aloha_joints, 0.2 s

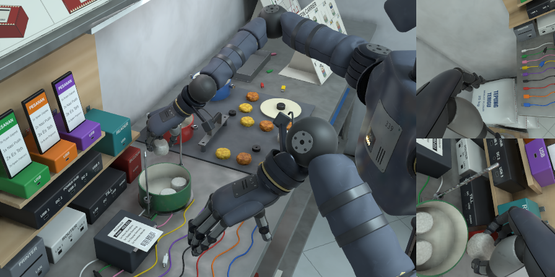R joints 99 57 -115 105 48 -52 43, 594 -309 157, 10 -33 -94, 95 31 0, 26, tips 15 18 125, 15 74 126, 6 44 69, -10 41 62, -21 40 56. L joints 76 61 -42 123 71 -102 50, 475 270 373, 0 0 -100, -100 0 0, 96, tips 15 12 123, 21 -106 124, 4 -106 125, -13 -107 122, -28 -104 102. Torso joints 784. Base. Camera 574 861 973, -8 -82 -56, -100 8 2
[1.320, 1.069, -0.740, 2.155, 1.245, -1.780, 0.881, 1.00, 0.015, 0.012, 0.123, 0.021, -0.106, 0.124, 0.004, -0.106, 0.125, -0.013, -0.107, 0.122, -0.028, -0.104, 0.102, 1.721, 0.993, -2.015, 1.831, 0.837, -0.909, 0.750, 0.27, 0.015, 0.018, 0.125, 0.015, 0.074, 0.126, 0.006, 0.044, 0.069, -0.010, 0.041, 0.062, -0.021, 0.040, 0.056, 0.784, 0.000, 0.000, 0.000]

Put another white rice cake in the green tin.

[1.325, 1.066, -0.739, 2.154, 1.248, -1.786, 0.881, 1.00, 0.015, 0.012, 0.123, 0.021, -0.106, 0.124, 0.004, -0.106, 0.125, -0.013, -0.107, 0.122, -0.028, -0.104, 0.102, 1.595, 0.966, -2.013, 1.781, 0.704, -0.848, 0.840, 0.12, 0.015, 0.021, 0.124, 0.015, 0.071, 0.125, 0.006, 0.044, 0.070, -0.010, 0.041, 0.062, -0.021, 0.040, 0.056, 0.784, 0.000, 0.000, 0.000]
